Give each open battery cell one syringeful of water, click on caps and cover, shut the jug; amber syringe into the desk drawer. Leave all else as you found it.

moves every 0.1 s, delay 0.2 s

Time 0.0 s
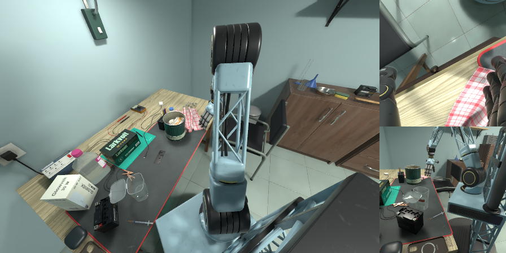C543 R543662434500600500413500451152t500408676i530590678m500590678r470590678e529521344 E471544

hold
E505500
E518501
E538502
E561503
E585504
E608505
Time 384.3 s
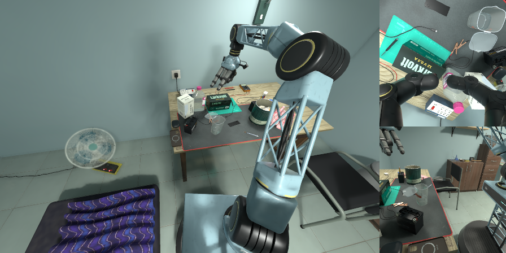C548 R568615448494600498423494436011t500482658i530625657m500516660r470616664e583533334 E502548

R539550476501506499500r500506495e501490487
R536552476501505499500e500493491
R531555477501505500500e499497496
R528558479500504500500r500505496e500501502
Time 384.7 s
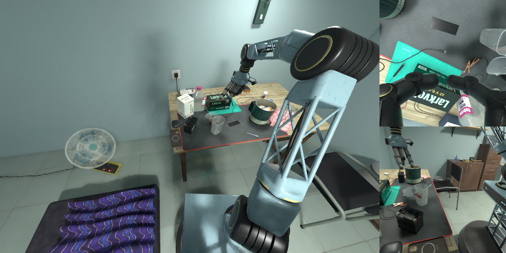C548 R584635439495600500418496443011t500482658i530625657m500516660r470617663e585529329 E502548

R522560481500503499500r500505496
R517561483501502499500r500505496
R513559487r500504496
R509552491
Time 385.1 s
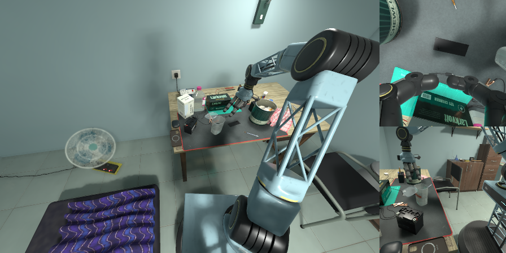C548 R594660431495600500415496447011t500482658i530625657m500516660r470622659e588532331 E502548

R505541494r500503497
R503530496r500505496
R502518498
R501508499r500502498
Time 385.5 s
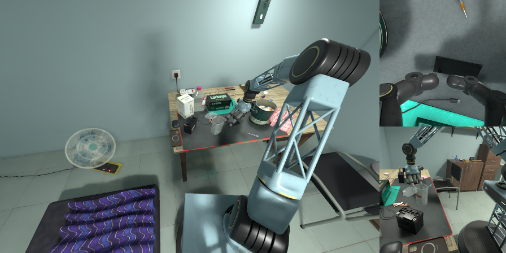C548 R597678428495600501415496447011t500482658i530625657m500516660r470623659e591537336 E502548

R500502499
hold
hold
R500504501
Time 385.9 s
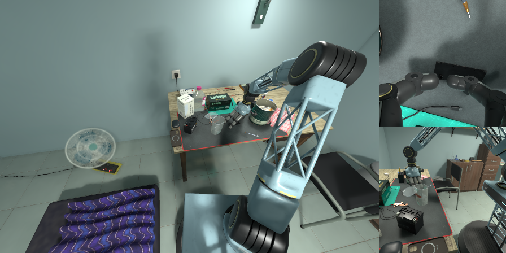C548 R597680427496600501415497447011t500482658i530625657m500516660r470625657e592538337 E502548

R500508502
R500510502
R501507502
R501504501
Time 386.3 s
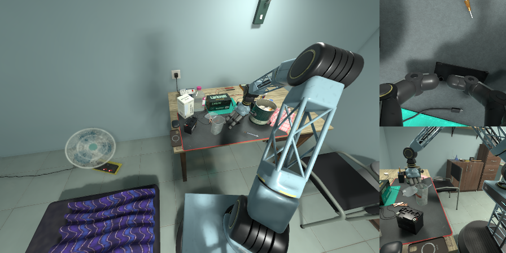C548 R597683428495600501415497447011t500482658i530625657m500516660r470625657e592540338 E502548

hold
hold
hold
hold
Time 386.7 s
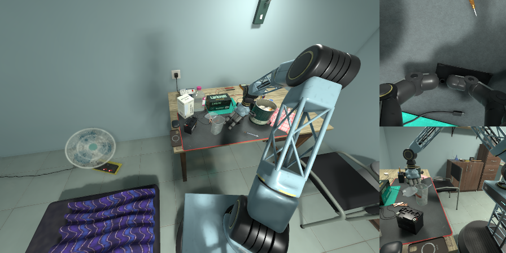C548 R597684428496600501415497447011t500482658i530625657m500516660r470625657e593540339 E502548

R500501500
R500502500501501499500
R500503500
R500503499
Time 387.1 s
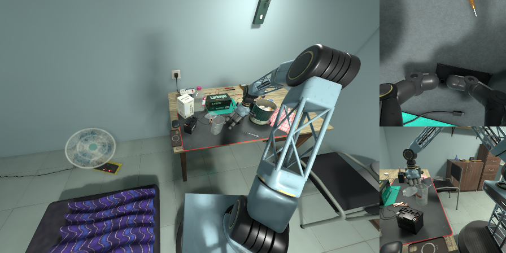C548 R597684428496600501415497447011t500482658i530625657m500516660r470625657e592540339 E502548

R500503500
R500500500
hold
hold
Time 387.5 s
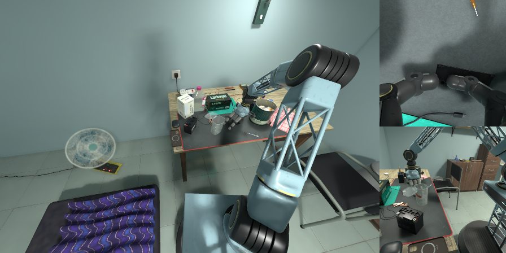C548 R597685428497600502415498448011t500482658i530625657m500516660r470625657e592540339 E502548

hold
hold
hold
Rt500501500m500499500
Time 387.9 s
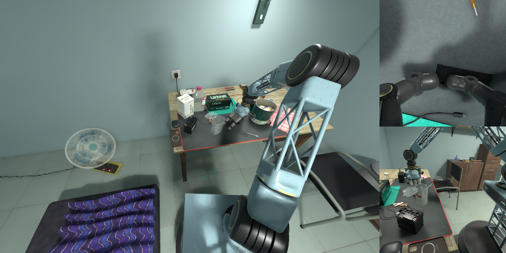C548 R597684428496600502415498448011t500482658i530625657m500516660r470625657e592540339 E502548

Rt500505500m500495500
hold
Rt500504500m500495500
Rt500504500m500495500
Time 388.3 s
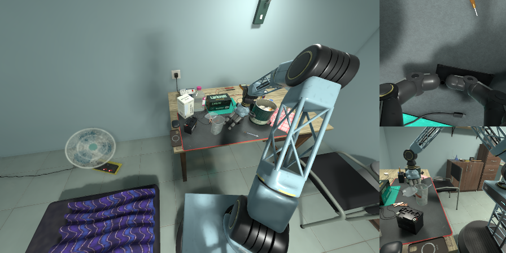C548 R597684428496600502415498448005t500485658i530625657m500513660r470625657e592540339 E502548

R500499500t500499500m500499500
R500497500t500500499i500497503m500497498r500497503
R500496500i500493506r500493506
R500494500t500503499i500493506m500496498r500493506
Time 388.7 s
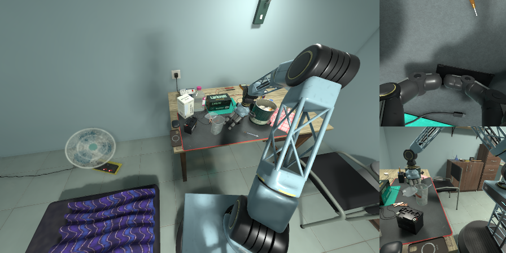C548 R597684428496600502415498448002t500486658i530624657m500511660r470624657e592540339 E502548

Rt500502499i500493505m500497499r500494505
Ri500494504r500495504
Rt500502499i500494504
Ri500496503r500498501
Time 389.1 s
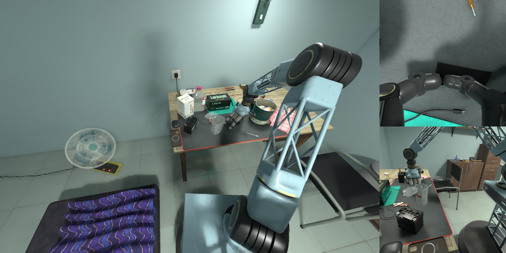C548 R597683428496600502415498448001t500486658i530615665m500511660r470617664e592540338 E502548

hold
R499494500i500498501r500498501
R498483501r500496502
R497469503
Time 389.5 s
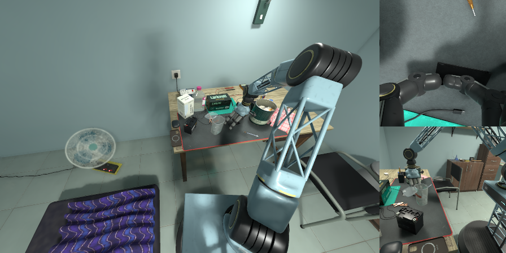C548 R597682428496600502415498448001t500486658i530611667m500511660r470614666e592539338 E502548

R496458505
R493450509
R488443513
R484441517
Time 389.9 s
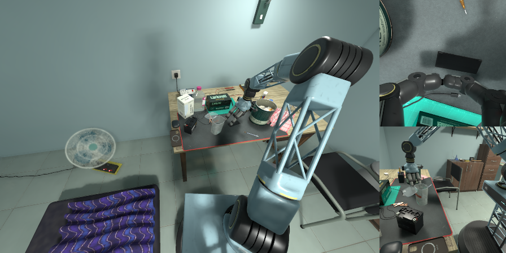C548 R595666431497600502415498448001t500486658i530610668m500511660r470610668e589533333 E502548

R480442521499499500500
R476444524497498499500
R470447526496496498500
R466451528494494496500i500499501r500500501
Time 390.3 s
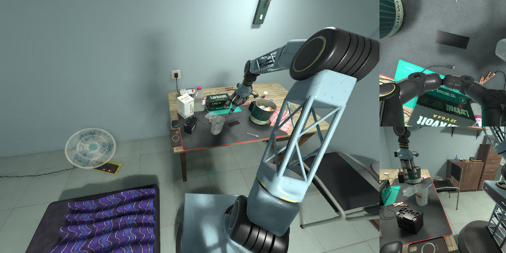C548 R588642438497600501415498447001t500486658i530610668m500510660r470610668e583530331 E502548

R462454529491491494500r500499501
R458459528489488492500i500498501
R455464525488487490500r500498501
R454469521488486488500
